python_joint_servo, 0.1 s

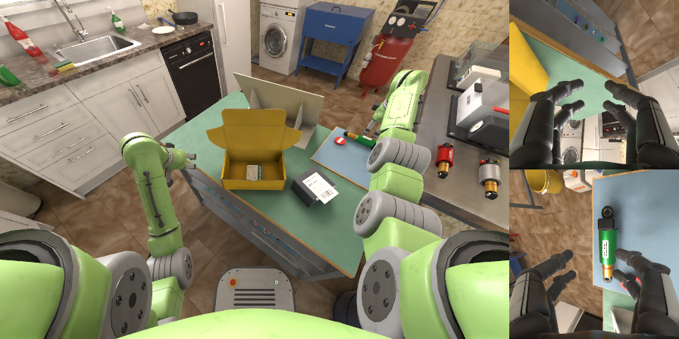R joints 27 62 17 26 145 100 -21, 711 -543 933, 30 -23 -93, -73 57 -37, 60, tips 19 -38 146, 18 38 146, -18 37 146, -18 -38 146. L joints 14 -27 70 92 55 -130 -54, 512 271 924, 53 0 -85, 1 100 0, 30, tips 18 23 146, 18 -23 147, -18 -23 146, -18 23 147. Torso joints 612. Base. Head 0 54. Camera 106 -1 1449, 58 0 -81, 0 -100 0
right.servo_j([0.479, 1.087, 0.291, 0.458, 2.534, 1.753, -0.368])
right.gripper.move(0.060)
right.move_thumb(0.019, -0.038, 0.146)
right.move_index(0.018, 0.038, 0.146)
right.move_middle(-0.018, 0.037, 0.146)
right.move_ring(-0.018, -0.038, 0.146)
left.servo_j([0.249, -0.473, 1.221, 1.601, 0.962, -2.271, -0.935])
left.gripper.move(0.030)
left.move_thumb(0.018, 0.023, 0.146)
left.move_index(0.018, -0.023, 0.147)
left.move_middle(-0.018, -0.023, 0.146)
left.move_ring(-0.018, 0.023, 0.147)
torso.move(0.612)
base.move(0.000, 0.000, 0.000)
head.move(0.001, 0.949)

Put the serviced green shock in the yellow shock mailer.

right.servo_j([0.483, 1.075, 0.266, 0.463, 2.561, 1.710, -0.369])
right.gripper.move(0.061)
right.move_thumb(0.019, -0.037, 0.147)
right.move_middle(-0.018, 0.038, 0.146)
left.servo_j([0.249, -0.472, 1.217, 1.602, 0.959, -2.268, -0.937])
left.move_thumb(0.018, 0.022, 0.146)
base.move(0.000, 0.000, 0.001)
